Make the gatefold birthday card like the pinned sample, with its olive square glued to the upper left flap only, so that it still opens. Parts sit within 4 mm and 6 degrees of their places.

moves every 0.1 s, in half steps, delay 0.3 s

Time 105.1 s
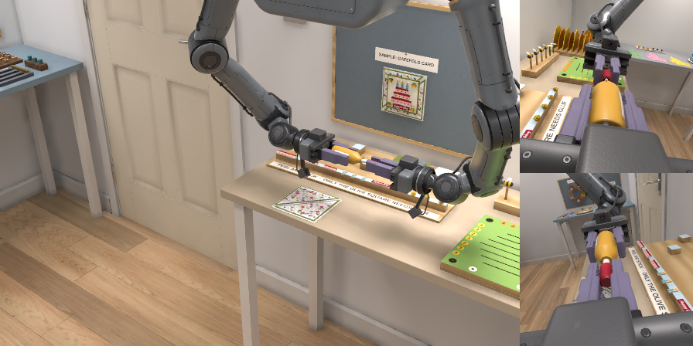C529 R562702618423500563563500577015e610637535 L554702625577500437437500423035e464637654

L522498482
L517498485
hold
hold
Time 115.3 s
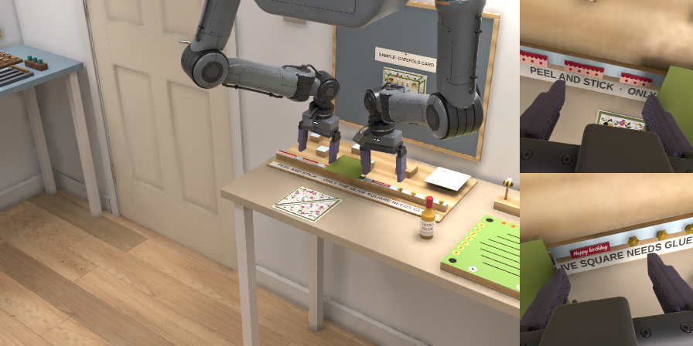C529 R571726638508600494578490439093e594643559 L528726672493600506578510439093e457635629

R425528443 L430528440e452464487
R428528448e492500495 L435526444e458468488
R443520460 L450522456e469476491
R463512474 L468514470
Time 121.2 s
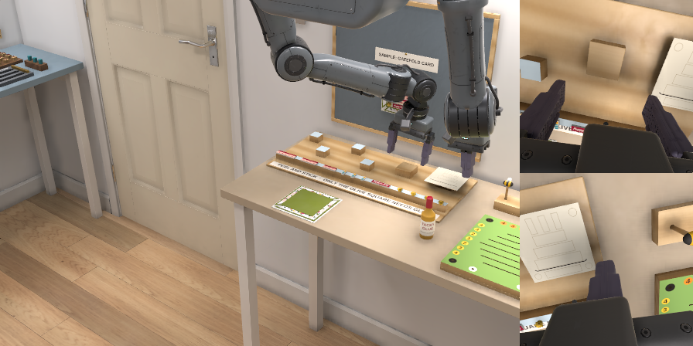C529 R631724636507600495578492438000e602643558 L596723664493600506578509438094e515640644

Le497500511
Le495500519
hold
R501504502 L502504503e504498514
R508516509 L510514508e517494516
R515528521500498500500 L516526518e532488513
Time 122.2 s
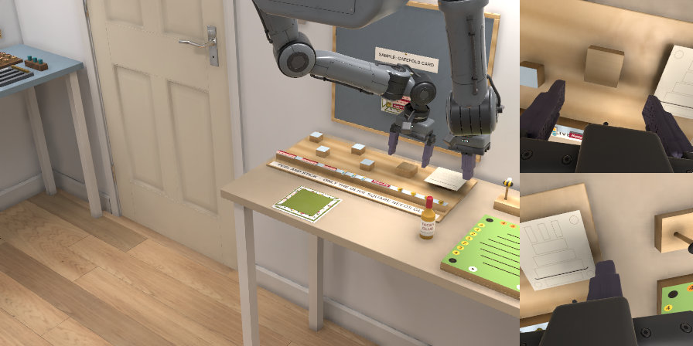C529 R633729639507600495579492439000e606642563 L598728666493600506578509438094e521638650

R495512503 L504514495
R493504507 L507504493
R491500505 L509498495
R493500504 L507498496
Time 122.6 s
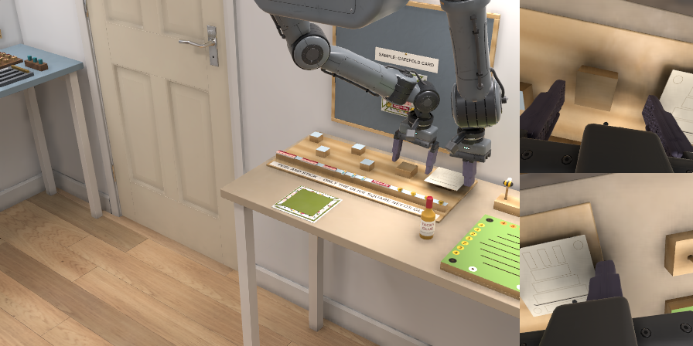C529 R635735642507600495579491439000e608641568 L601734668493600506578509439094e528635652

L505498497499500498500
hold
hold
hold
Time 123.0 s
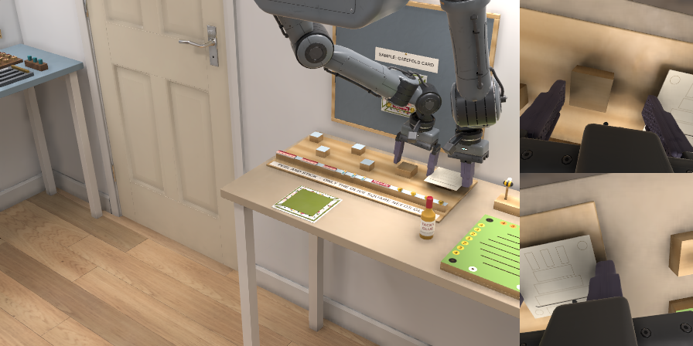C529 R634735643507600494578491439000e608641568 L602734668492600506578510439093e529635651

R495486503 L505484497
R494470501 L502470496
R483462503 L493462497
R467462504 L477462497
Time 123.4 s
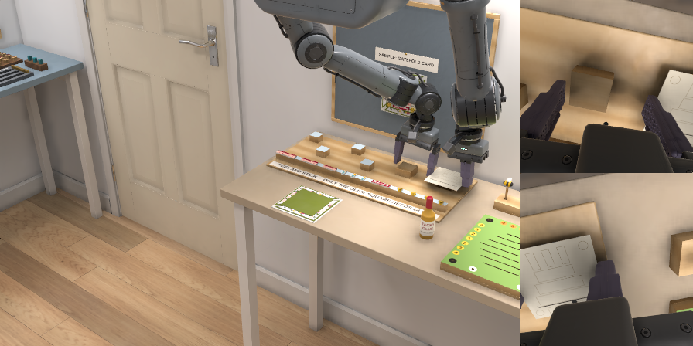C529 R634735643507600494578491439000e608641568 L602734668492600506578509439093e528635651

R438472505 L446472500
R409486504 L417484499
R392494503 L400494501
R388496505 L397496500
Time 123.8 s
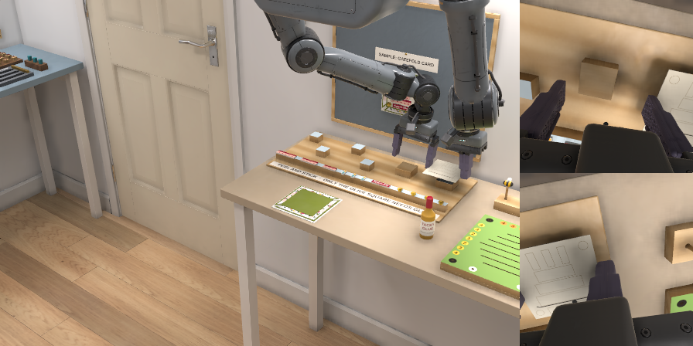C529 R630727643507600495578491439000e604642564 L598726668493600506578509439093e516640650

R389498507 L398496499
R388498505 L397498500e402500485
R388496505 L397498500
R387496506 L397496500
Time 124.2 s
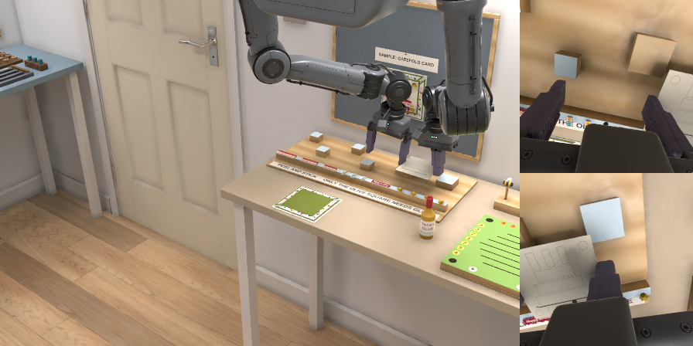C529 R608726644507600494578491439000e599643561 L576725668493600506578509439093e493643647

R386498502 L396498498
R388498501 L396500495
R391504494 L401504488
R396508486 L406510480
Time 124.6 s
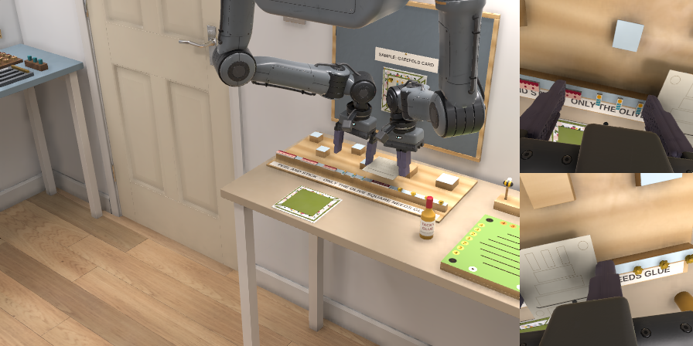C529 R585726644507600494578491439000e595643563 L553725669493600506578509439093e472641643

R401514476 L411516470
R407518470501500502500 L417518464
R412522463 L423522458e436464511
R415524461 L425524454
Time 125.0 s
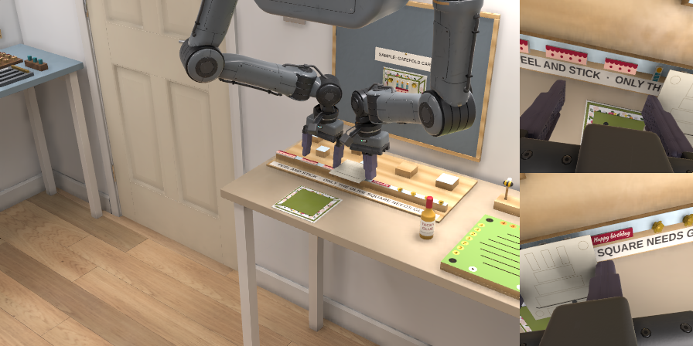C529 R563728641507600494578491439000e590643565 L531726666493600506578509439093e454634639

R416524458 L425526454
R419522460 L431524456
R437516470 L448518464
R458510481 L468512475
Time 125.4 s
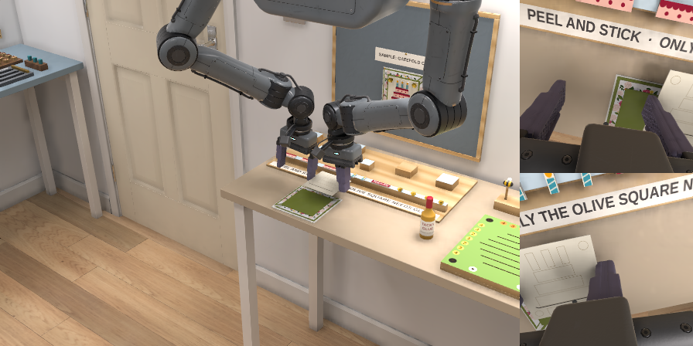C529 R545733633508600494578490438000e585644565 L513732657493600506578509439093e441626642

R477504493 L487504487
L499500494
hold
hold
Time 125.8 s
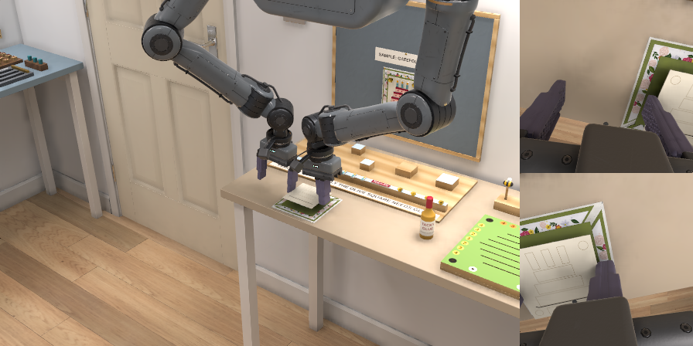C529 R534737627508600494578491438000e581643566 L502735651493600506578509438093e437623643

R500506507 L510506501
R503514512501500502500 L513516506
R502514511 L513516506
R497510507 L508514502
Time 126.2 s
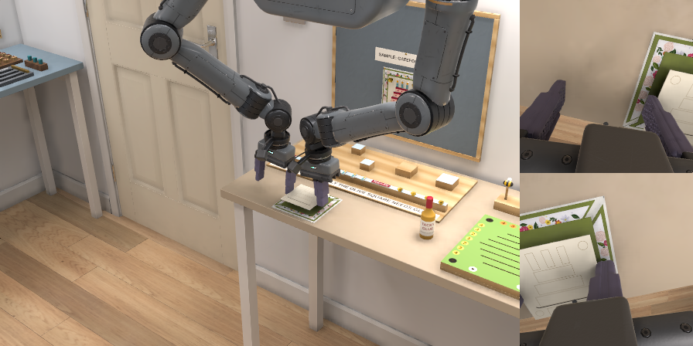C529 R534737627507600494578491438000e581643566 L502736651492600506578509439093e437623642

R498506501 L502508499
R502500499 L501502502
R503498498 L498498504
R504498495 L497498502500500500500
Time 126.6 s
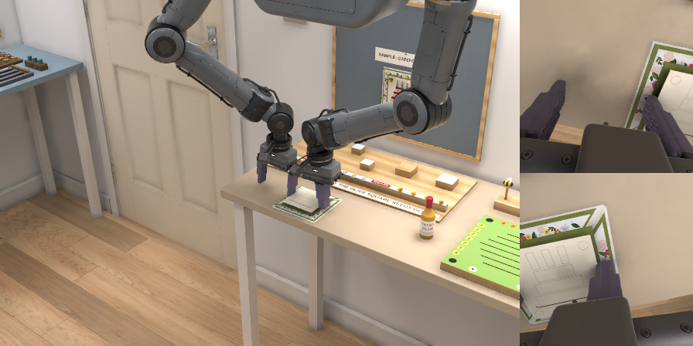C529 R535740628507600494578491438000e580643568 L503739653492600506578509438093e440625642

R502484496 L501492497
R504466500500500500540 L511488491
R523448503501500502540 L520494483
R548440501502500503540 L527504479
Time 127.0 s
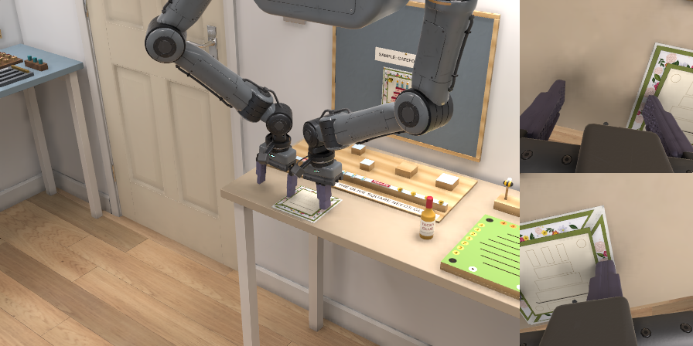C529 R536739627507600495578491438000e581643566 L503739653493600505578509438094e439624642

R578454501503500505540 L523512484
R601474504506500506540 L509514495
R613486504506502506540e539494441 L500510500
R616490497504502507540 L500502500
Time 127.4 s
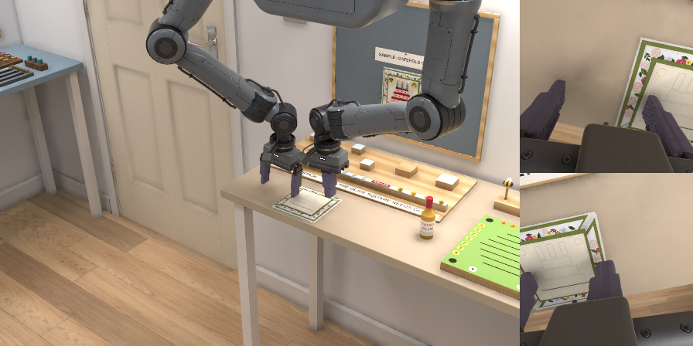C529 R543728628505600496578494438002e590644557 L508738649493600505578509438094e442627642

R616492490502500503528 L500490500
R612496481 L501472502500502500460
R612500476 L509454504500508500460
R611500474 L522446505500516500460
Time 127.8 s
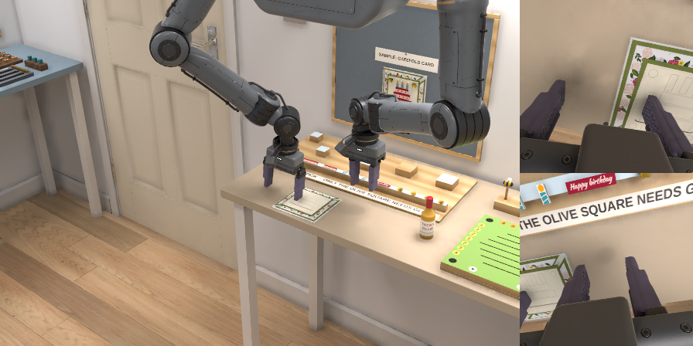C529 R568725628500600500578500437059e594642544 L508739649493600505578508438094e442627641

R610500473 L539458507497532499500
R602500475502498499500 L550474509495546499500e519512528
R576500482 L556486510493552497460e528518527
R548500490 L557490509493554497462e535522519
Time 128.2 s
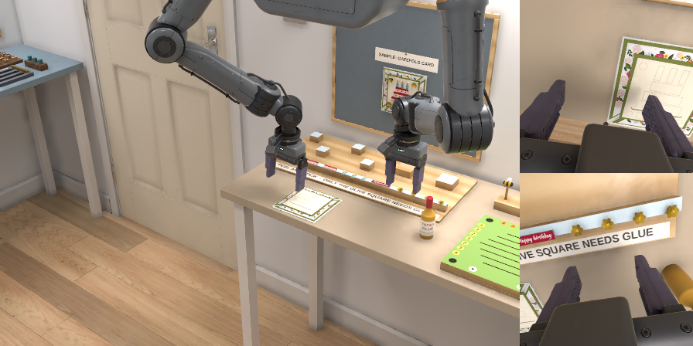C529 R592724622500600500578500438066e592640537 L512730650494600505572508431092e440625644

R521500496 L559492504493554497500e541524513
L561492505495552496500e545526512
L567492501496552498500
L572494498497552499500
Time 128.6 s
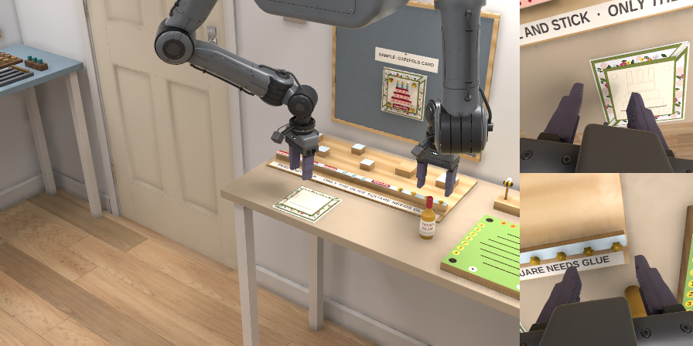C529 R607724619500600501579501439066e591640536 L524726652498600503539503408053e447629649

L582496492497552499500
L592498486498552501500
L597498483500552500500
L597498483500552500500
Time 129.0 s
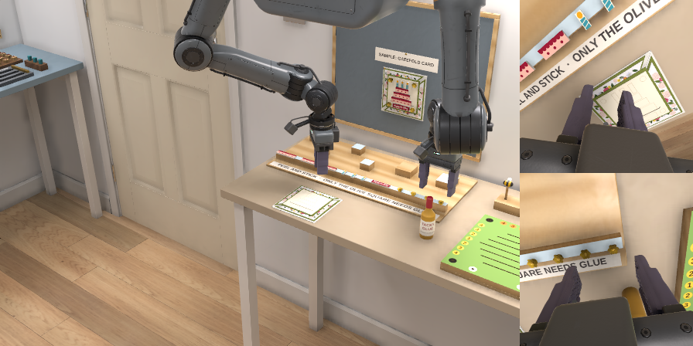C529 R607724619500600501579500439066e591640535 L539725652500600500500500400032e461636652

L593500483500552500500
L589500481500550500500
L567500487500538500500
L542500493500524500500
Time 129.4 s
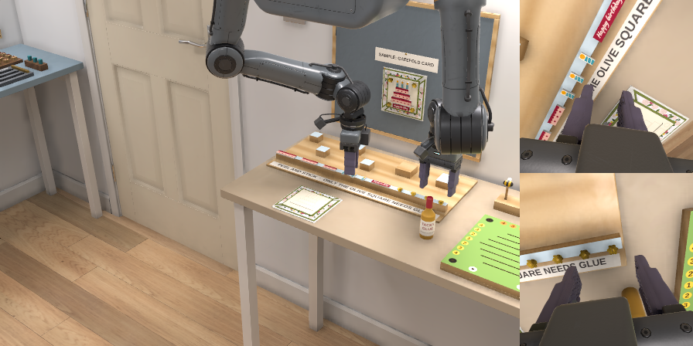C529 R607724619500600501579500439066e591640535 L560725648500600500460500408032e482641655

L518500496
hold
L500500500500500500500
hold
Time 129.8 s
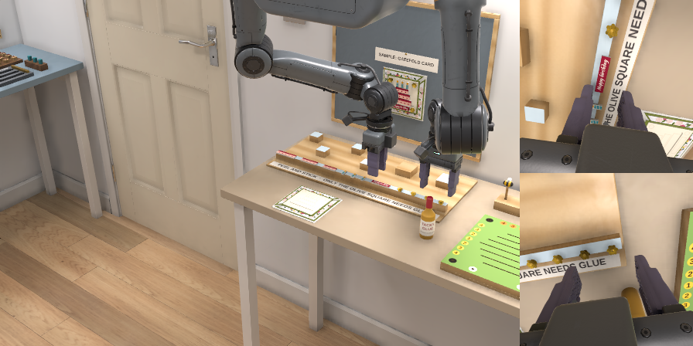C529 R607724619500600501579500439066e591640536 L573725646500600501439500421032e493642657

hold
hold
B500505500
B500517499
B501532499
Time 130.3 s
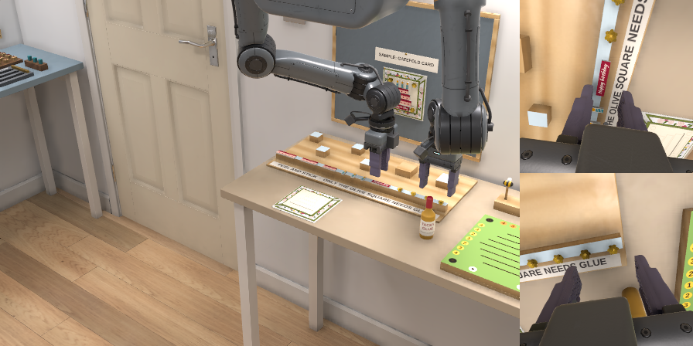C529 R607724619500600501579500439066e591640536 L574725646500600501438500421032e494642657

L493500504500500500500 B502542499
B502542499
B502531499
B501514499
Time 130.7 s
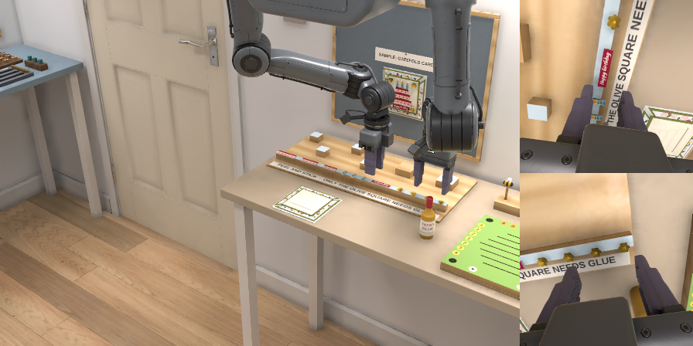C529 R600724625500600501579500438066e582640543 L567725651500600501438500421032e484642665

hold
R506500494
hold
hold
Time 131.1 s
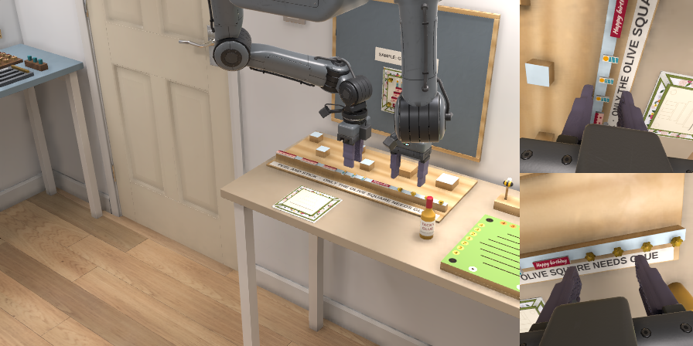C529 R591724633500600501579501438066e575640549 L557725660500600501438500421032e478642671

hold
hold
L498512501
L499526503
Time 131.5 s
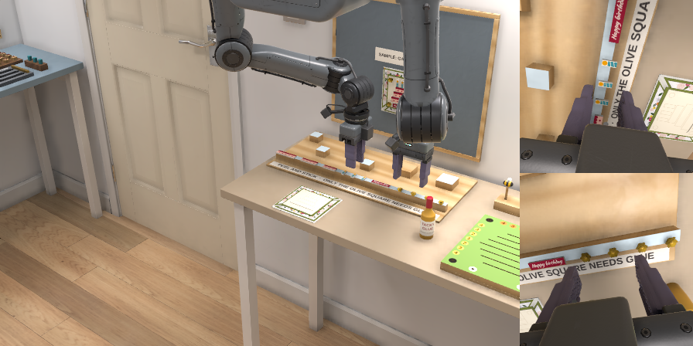C529 R592724632500600501579500438066e576640549 L559725659500600500438500422032e479642670

L499534503
L500536500
L500530500
L500522500
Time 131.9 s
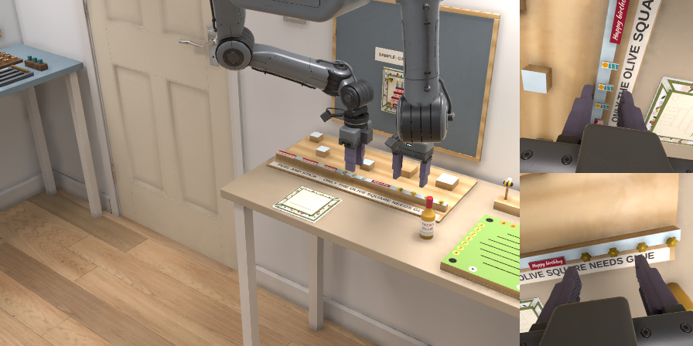C529 R592724632500600501579500438066e576640549 L558729659500600500438500422032e480641672

hold
L500502500
hold
L498500501500500500484
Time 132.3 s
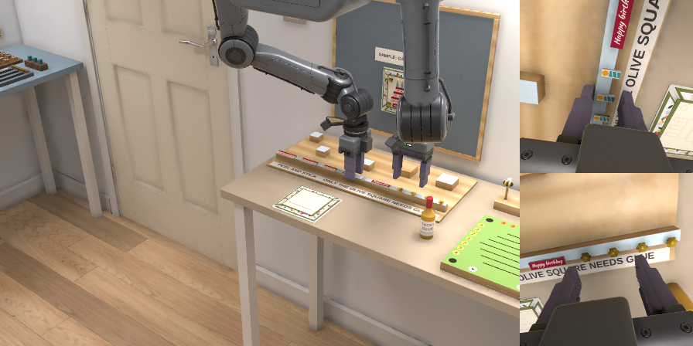C529 R592724632500600501579500438066e576640549 L558734659500600500438500422032e482641674

hold
L500500500
hold
hold
hold
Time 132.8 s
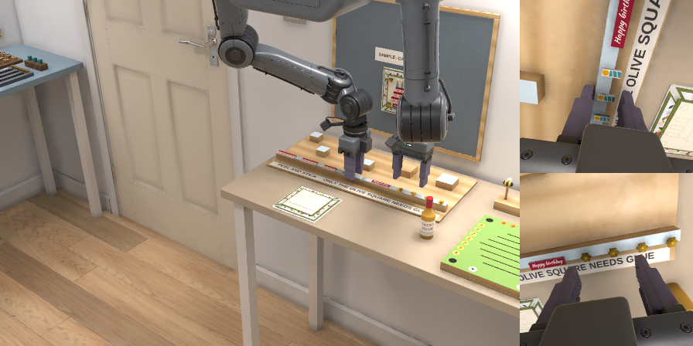C529 R592724632500600501579500438066e576640549 L558734659500600500438500422032e482641674

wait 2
R495500503 L500494500
R487500510 L499480498
R474500523 L483472492
R457500538 L458476477
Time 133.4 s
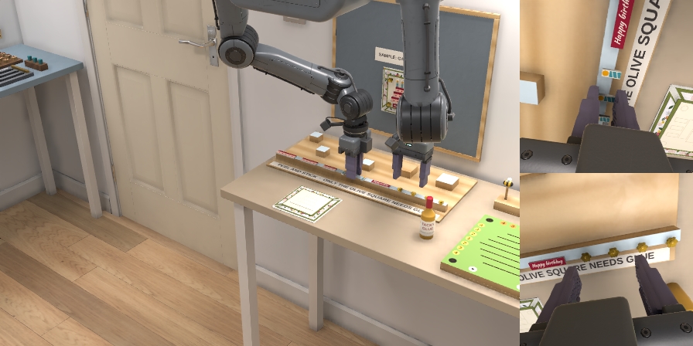C529 R592724632500600501579500438066e576640549 L558734659500600500438500422019e481641674

R444502546 L431488465
R440502548 L416500455
R452500541498500501500 L412510453
R467500527 L415518453
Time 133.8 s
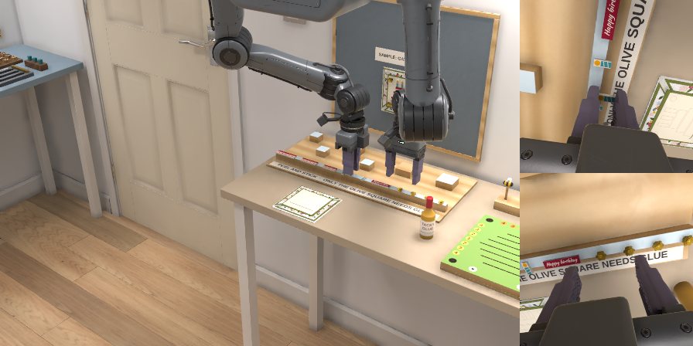C529 R585725638500600500579500438066e577641554 L552729656500600500438500421019e472641672

R483500515 L432518462
L456514473
L476508487
R500500500 L490502495
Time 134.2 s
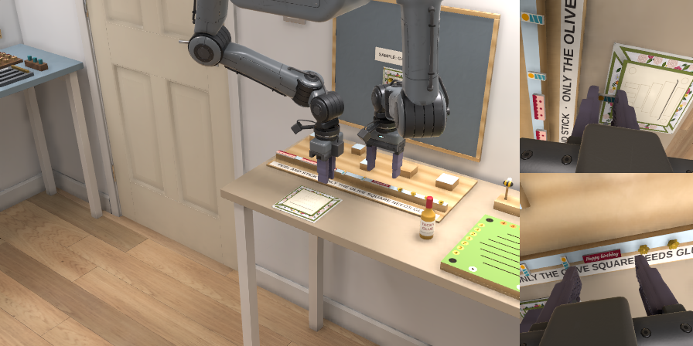C529 R575725646500600500579500438066e577643560 L534732646500600501438500421019e459638676

L499500498
hold
hold
hold
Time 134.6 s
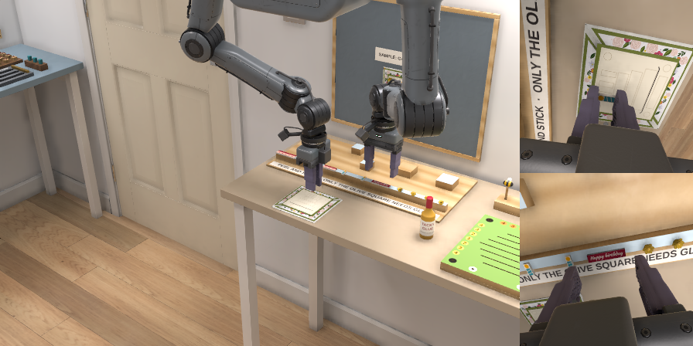C529 R575725646500600500579500438066e577643560 L529733643500600500438500422019e458637677

R500510500 L500512500
R502520499 L502524499499502498500
R503528501 L503528501
R501530502 L503526501
R500526500502500499500 L500522500
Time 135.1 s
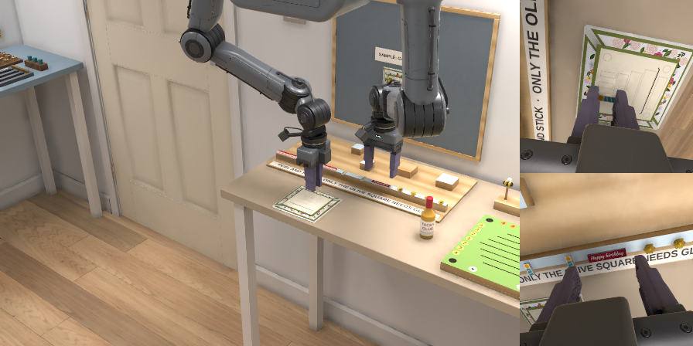C529 R575726646500600500579500438066e578643561 L529735643500600500438500422019e459637677

R500520500 L500516500
R500516500 L500510500
R498512501500500500484 L500504500500500500510
L500504500500500500505
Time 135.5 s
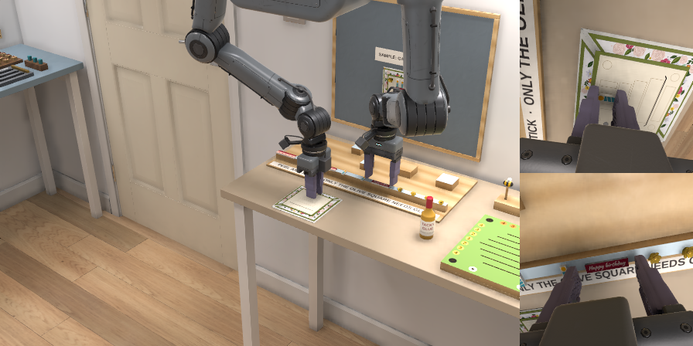C529 R575732646500600500579500438066e579643563 L529740643500600500437500422019e461638677

R502502499
hold
hold
hold
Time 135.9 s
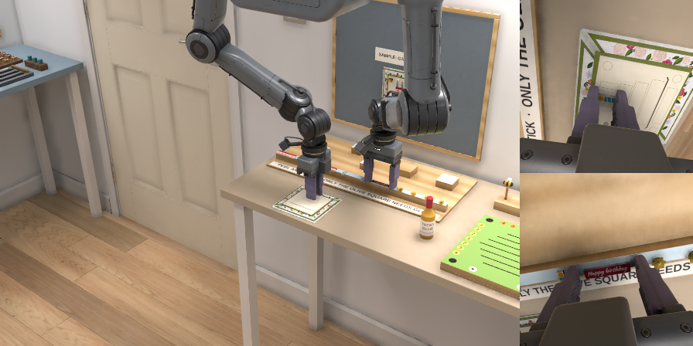C529 R575734646500600500578500438066e579643563 L529741643500600500437500422029e462638677

R499498498 L500500500
R496484498 L500488500
R491470494 L504472502500500500507
R472474473 L515458517
